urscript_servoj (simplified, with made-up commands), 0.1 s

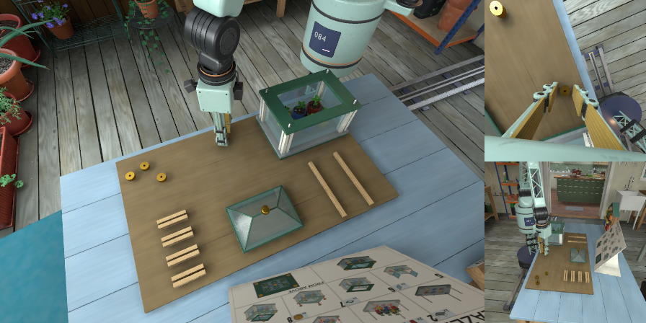R joints -2 47 107 0 25 -122, 780 29 39, 0 0 -100, -82 -57 0, 42. Torso joints 167. Base. Camera 1099 393 680, -37 -34 -86, -66 75 -1
servoj([-0.0387, 0.8251, 1.8724, 0.0024, 0.4435, -2.1380])
rq_move(194)
set_torso([0.167])
set_base([0.000, 0.000, 0.0000])

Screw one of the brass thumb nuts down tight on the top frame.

rq_move(252)
set_base([0.000, 0.000, 0.0001])
